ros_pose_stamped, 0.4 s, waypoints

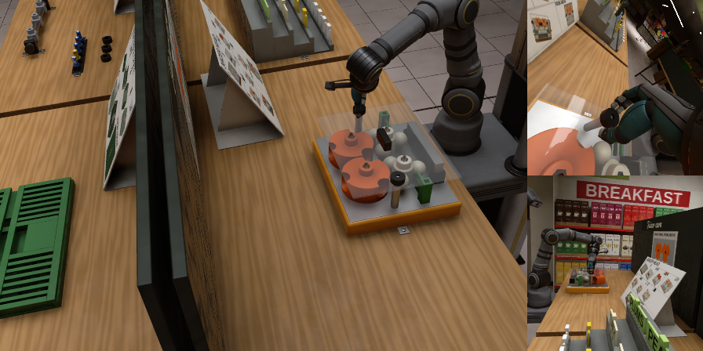R 371 40 142, 0 0 -100, -38 -92 0, 40, tips 12 14 104, 17 67 105, 3 65 105. Base. Camera 757 1114 949, -9 -74 -67, -98 19 -8
pose: {position: {x: 0.3706, y: 0.0397, z: 0.1419}, orientation: {x: -0.981, y: 0.194, z: -0.002, w: 0.001}}
gripper: {position: 0.0399}
thumb: {thumb_x: 0.0119, thumb_y: 0.0137, thumb_z: 0.1040}
index: {index_x: 0.0175, index_y: 0.0670, index_z: 0.1052}
middle: {middle_x: 0.0031, middle_y: 0.0654, middle_z: 0.1050}
base: {forward: 0.0000, left: 0.0000, turn_left: 0.000}

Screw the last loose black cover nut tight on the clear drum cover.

pose: {position: {x: 0.4141, y: 0.0386, z: 0.1805}, orientation: {x: -0.991, y: 0.130, z: -0.011, w: -0.011}}
gripper: {position: 0.0392}
thumb: {thumb_x: 0.0115, thumb_y: 0.0132, thumb_z: 0.1040}
index: {index_x: 0.0175, index_y: 0.0654, index_z: 0.1052}
middle: {middle_x: 0.0031, middle_y: 0.0656, middle_z: 0.1048}
